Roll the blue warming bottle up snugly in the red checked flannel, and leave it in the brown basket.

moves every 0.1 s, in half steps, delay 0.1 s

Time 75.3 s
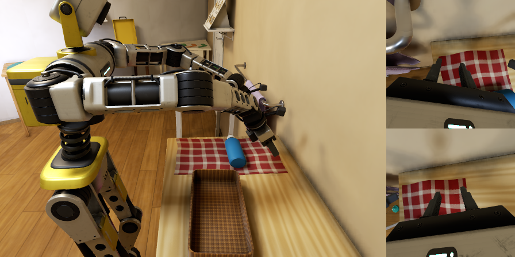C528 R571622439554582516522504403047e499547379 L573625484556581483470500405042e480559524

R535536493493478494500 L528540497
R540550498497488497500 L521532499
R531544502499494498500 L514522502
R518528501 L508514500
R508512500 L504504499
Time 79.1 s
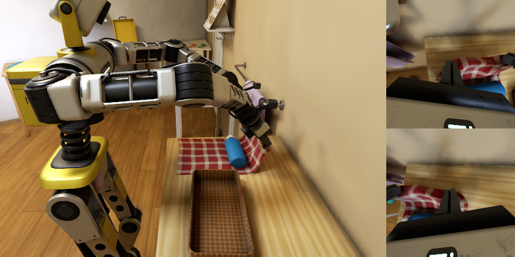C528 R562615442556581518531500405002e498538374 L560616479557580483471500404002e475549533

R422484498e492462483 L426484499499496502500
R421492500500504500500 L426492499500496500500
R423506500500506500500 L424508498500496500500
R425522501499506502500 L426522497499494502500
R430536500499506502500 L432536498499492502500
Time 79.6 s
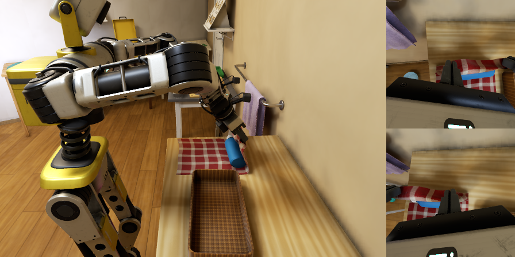C528 R540613441557581516527500404002e497532372 L539614478558580485476500403002e467549543

R434546499500508500500 L438544498500492500500e486520513
R446554500500510500500 L449554499500492500500
R461558500499510502500 L461556498499492502500
R480552499499508502500 L475548500501492502500
R494538500500506500527 L490534499502492501528
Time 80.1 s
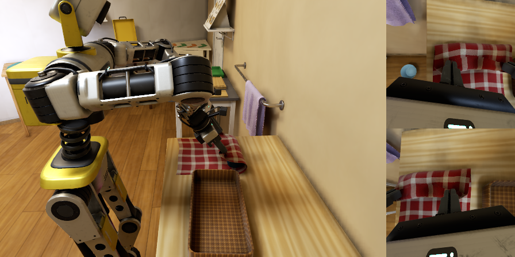C528 R525626441557581511519500402002e499541376 L525627478558581490483499401002e465557544

R500520500 L496518499
R500506500500502500500
hold
R498498499 L498498499
R494492498 L492490500
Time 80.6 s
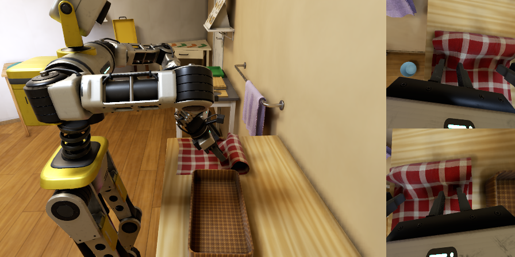C528 R525630441558581510517500401029e499544377 L524630478558581492486500401030e465559543

R490482499 L485478502
R481468501 L477460517
R478458504 L470446533
R492450508 L473442553e444458547
R509448513500500500508 L477442568499500504503
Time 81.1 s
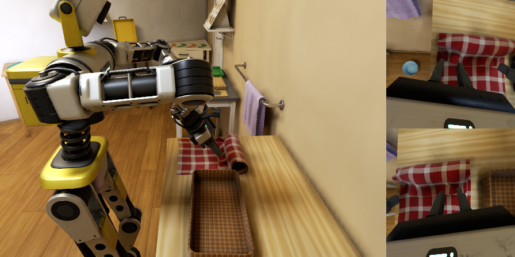C528 R521623441558581510516500401029e498539376 L519622481559581492486500401030e460555549

R532458521500504500500 L471440571500500508500
R552474531499508502515 L461438568503502513505
R567494535499512502500 L454440562504502518500
R573508536502514501509 L451440557503502519500
R568514533500512500500 L451442553505502520500
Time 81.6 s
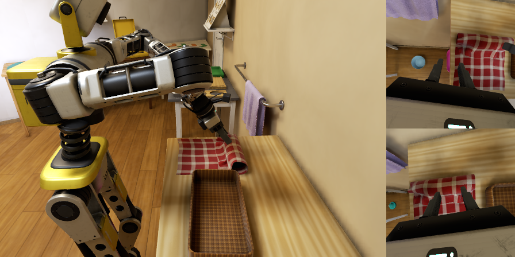C528 R534615449558582505509500400057e498537383 L508603501549587492485499401036e434545562

R559512528499510502500 L454448548503500519503
R540508521500506500500 L466464534502500515500
R524504513500504500500 L480480521502500509500
R513502506 L491490510503500505500
R506502502500500500503 L498494506
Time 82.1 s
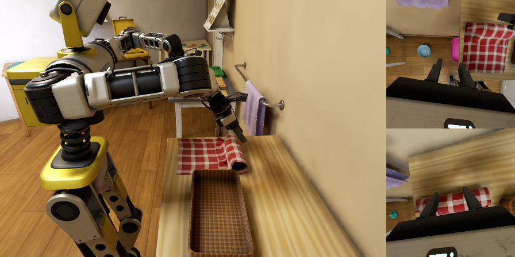C528 R545617455557582501502500400057e498542391 L499593510538592493484499401039e425545563

R502502501501500498500
R500500500
hold
hold
hold
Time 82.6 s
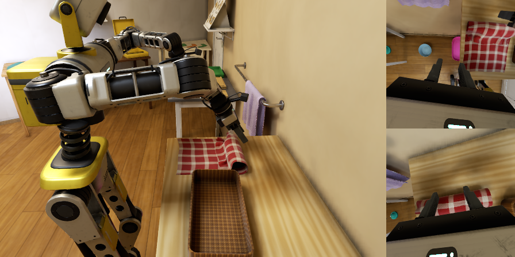C528 R546617455557582501502500400060e498542391 L499592511537593494484500401039e425545563

hold
R504508499
R513518499
R523532500
R529544500
R529554500500498500500
R527558501
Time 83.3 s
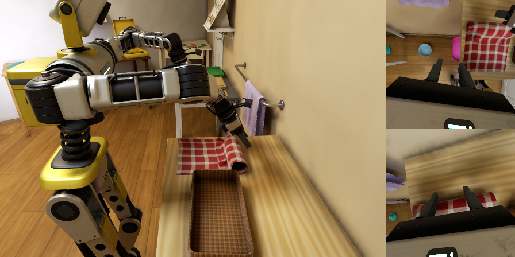C528 R551625455557582501502500400060e498550394 L499592511537593494484500401039e425545563

R518554501
R506546502
R488522499
R467496499
R455476498e506466487
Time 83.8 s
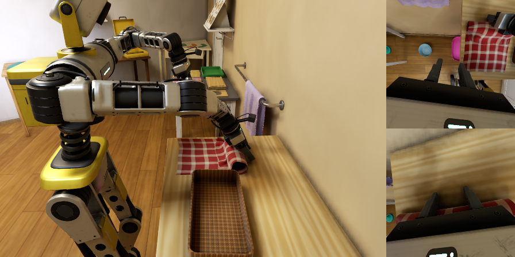C528 R553636455557582501503500400060e497556396 L499592511537593494484500401039e425545563

R447466498500500500497e506456485
R436460499499500502496
R426458497
R428464497500500500503
R438474500
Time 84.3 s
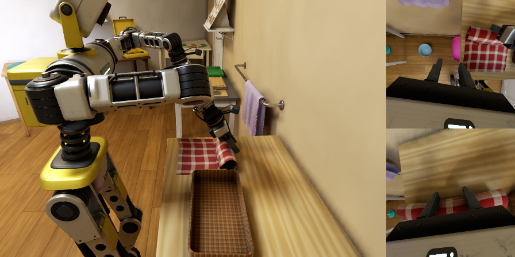C528 R537627454557582502503500400056e498545392 L499592511537593494484500401039e425545563

R454476500
R469474498
R473474499
R475480500
R482486499
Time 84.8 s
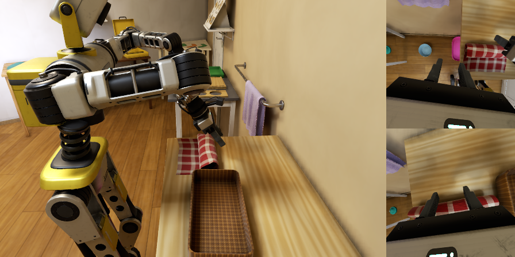C528 R525619454557582502503500400059e497539390 L499592511537593494484500401039e425545563

R490492499
R494496500
hold
hold
hold
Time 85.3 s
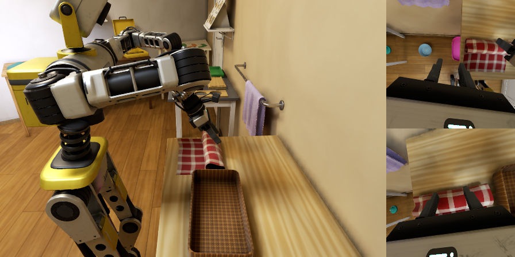C528 R522617454557582502503500400059e497537390 L499592511537593494484500401039e425545563

hold
hold
hold
hold
hold
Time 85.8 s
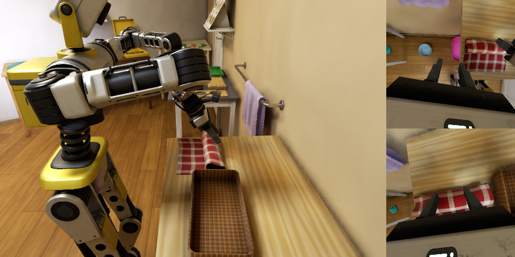C528 R522617454557582502503500400059e497537390 L499592511537593494484500401039e425545563

hold
R504506501
R512516501
R525532500
R533544501500502500500
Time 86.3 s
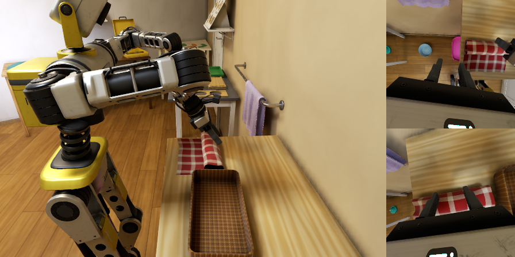C528 R523619454557582502503500400059e497538391 L499592511537593494484500401039e425545563

R533554501
R529558500
R520554501
R508544500
R488522499
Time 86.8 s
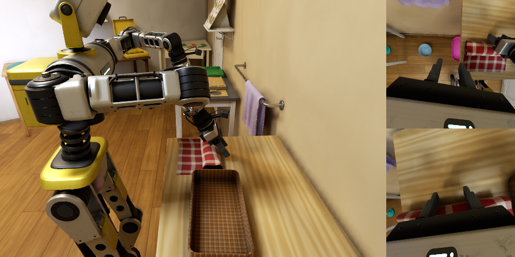C528 R531633454557582501502500400059e498549393 L499592511537593494484500401039e425545563

R467498499
R454478500
R444466499
R432458498
R426458499
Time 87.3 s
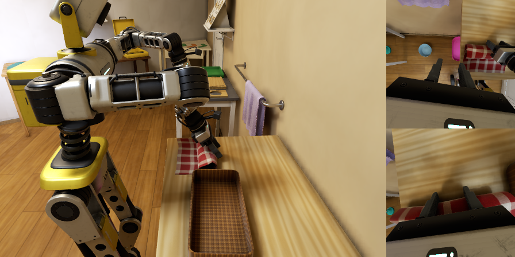C528 R520630454557582501502500400059e498545393 L499592511537593494484500401039e425545563

R430466498
R438474498
R454474500
R469470500499500502509
R475460500499504502500
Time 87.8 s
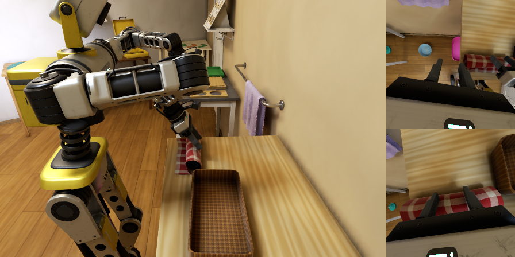C528 R505622454557582501502500400059e497541395 L499592511537593494484500401039e425545563

R475454500501508502505
R479462501505518505500
R486478498508528508503
R492494498510532511500
R494504498511534511503
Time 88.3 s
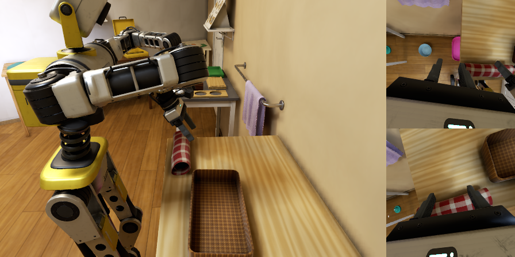C528 R499612454554584497489504401077e496537395 L499592511537593494484500401039e425545563

R494508500511534511500
R496506501510534511503
R496506501510534511500
R496508501510532509503
R494508498510532509500
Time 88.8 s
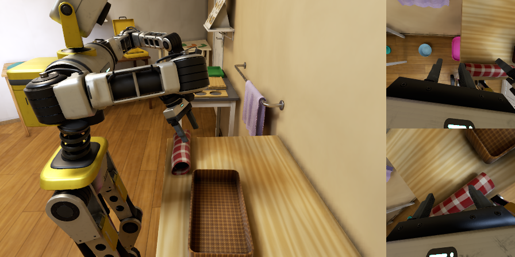C528 R497614454541591490453511412086e497542394 L499592511537593494484500401039e425545563

R494506500510532511503
R496504501511534511500
R496506501511534511503
R496506501510532511500
R493506502510532511500
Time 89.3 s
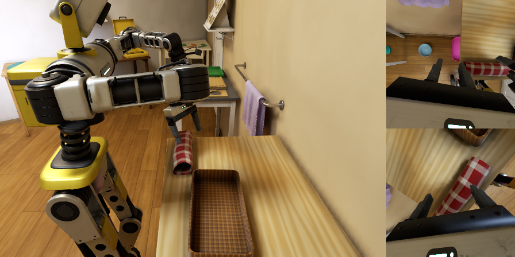C528 R496616454529595488429513431092e498546392 L499592511537593494484500401039e425545563

R493506502510532509500
R493506502510532509506
R495506503510534511500
R495506503511534511500
R495506503511532511500
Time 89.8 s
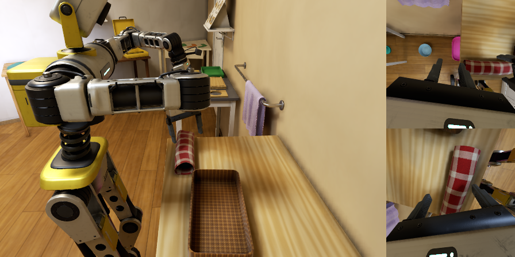C528 R494617454515598490410510458098e498550390 L499592511537593494484500401039e425545563

R495504503510532511505
R493504504510532511500
R495506505510532509500
R497504503508526508500
R498502501507518506500
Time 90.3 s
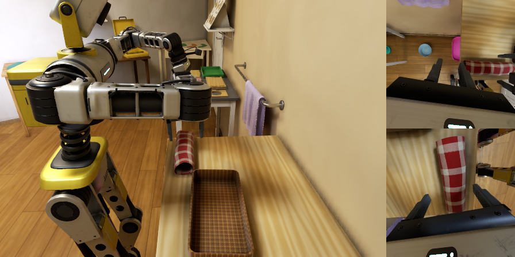C528 R492619455503600497401503489103e499554386 L499592511537593494484500401039e425545563

R498502499503510503500
R500502500501504502503
R499500502
R499500502500500500500
R500500500
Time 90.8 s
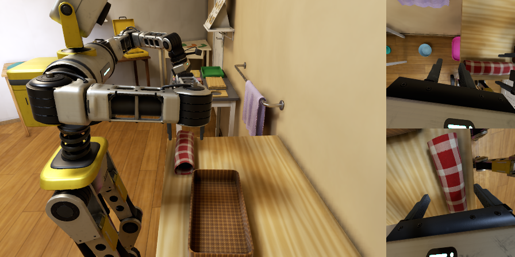C528 R492619455499600500400499498106e499556384 L499592511537593494484500401039e425545563

hold
hold
hold
R496508499
R494520500501498498500
R492538500
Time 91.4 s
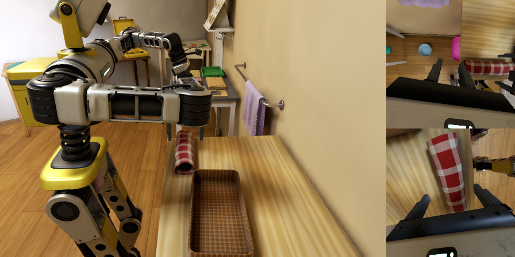C528 R491621455500600500400500497106e499557384 L499592511537593494484500401039e425545563

R492552500498498499500
R494556498
R498554499
R500540500
R500526500
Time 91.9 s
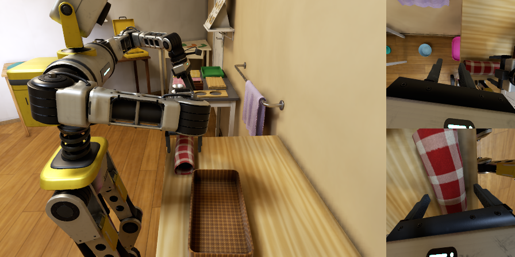C528 R490634455500600499400500497106e498563385 L499592511537593494484500401039e425545563

R500514500
hold
hold
R500498500502500501492
hold
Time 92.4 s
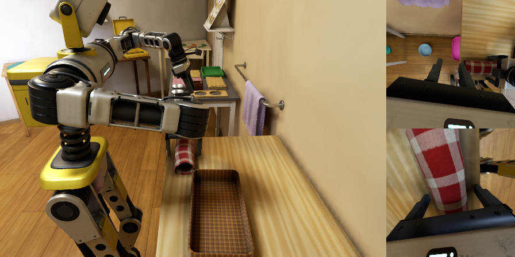C528 R490637455500600500400500497097e497565385 L499592511537593494484500401039e425545563

R500500500500500500492
hold
R500500500500500500492
hold
R500500500500500500492
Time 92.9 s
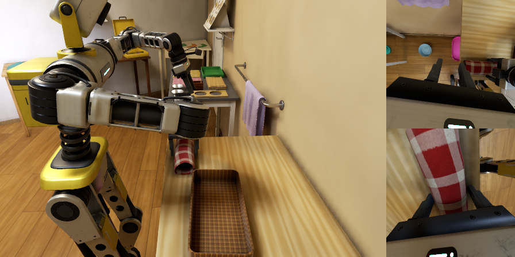C528 R490637455500600500400500497081e497565385 L499592511537593494484500401039e425545563

hold
R500500500500500500492
hold
R500500500500500500492
hold
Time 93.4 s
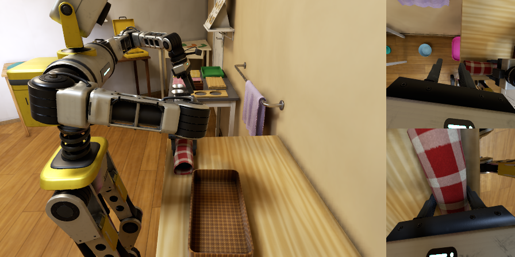C528 R490637455500600500400500497064e497565385 L499592511537593494484500401039e425545563

hold
hold
R500486500500500500492
R500468500
R500440500
R500414500
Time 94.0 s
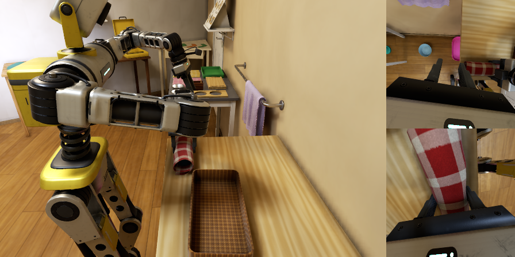C528 R490632455500600500400500497064e498563385 L499592511537593494484500401039e425545563

R501402498
R500400492
R499406473
R501418451
R503444426500502500500
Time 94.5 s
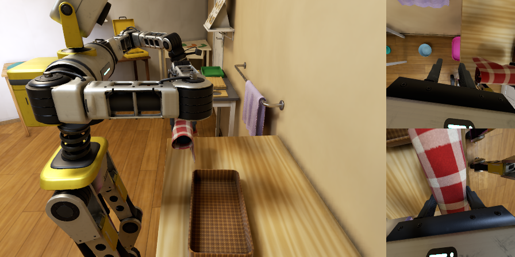C528 R490606451500600500400500497064e499550381 L499592511537593494484500401039e425545563

R502468407
R502486399498502499500
R502496399498504499500
R504500400e465494399
R504500400499502502500
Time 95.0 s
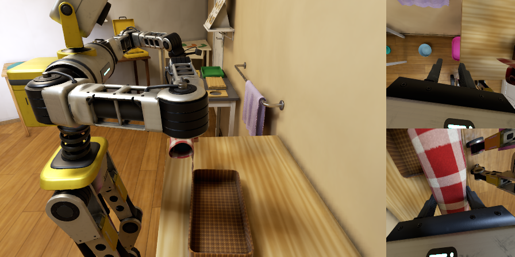C528 R491601425501600500400501499064e495546355 L499592511537593494484500401039e425545563

R502500399
R502500399498502499500
R504498400498504499500
R504498402
R503500405500502500500
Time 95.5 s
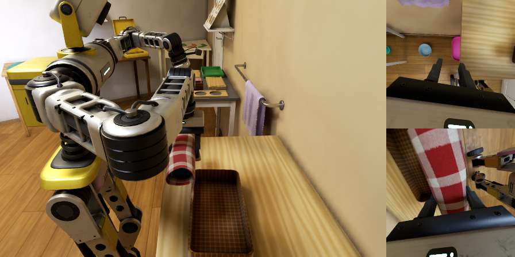C528 R492601397500600500400500501064e479547328 L499592511537593494484500401039e425545563

R502500414500502500500
R501498436
R500498461498502499500
R501498482
hold
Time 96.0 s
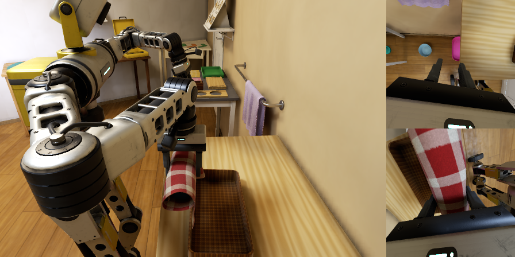C528 R493601379501600500400501503064e461548314 L499592511537593494484500401039e425545563

hold
hold
hold
hold
hold
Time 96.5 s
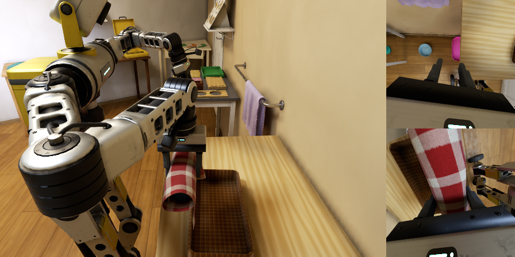C528 R493601379501600500400501503064e461548314 L499592511537593494484500401039e425545563

hold
hold
hold
hold
hold
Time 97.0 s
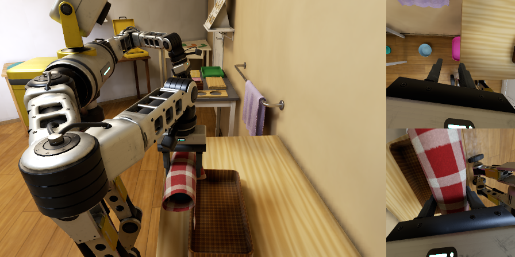C528 R493601379501600500400501503064e461548314 L499592511537593494484500401039e425545563

hold
hold
hold
hold
hold
hold
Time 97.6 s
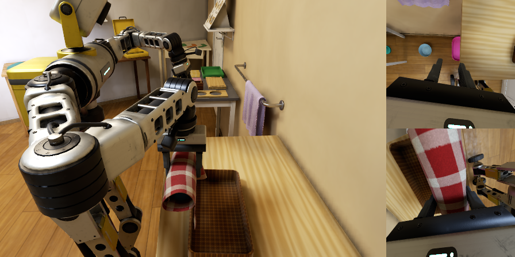C528 R493601379501600500400501503064e461548314 L499592511537593494484500401039e425545563

R500510500
R502526501e502504501
R502546501e503506503
R506560500
R521564499
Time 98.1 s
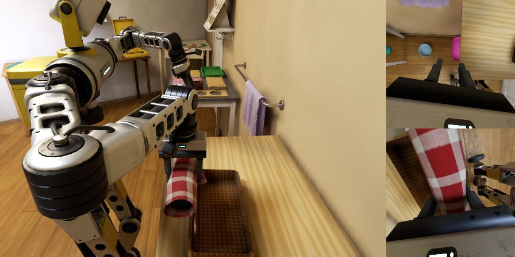C528 R493607379501600500400501503064e461549314 L499592511537593494484500401039e425544563

R537558500
R554542498
R565528497
R561528498500500500500
R550538499
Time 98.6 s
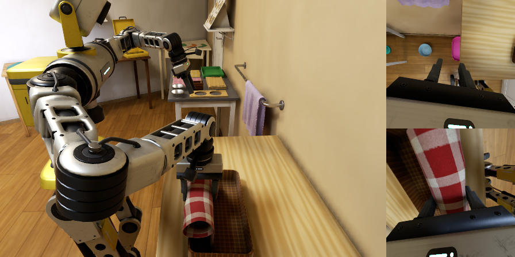C528 R507623378500600500400500503064e469555319 L499592511537593494484500401039e425544563

R537546500
R527546499
R521536499
R518522501
R510508501
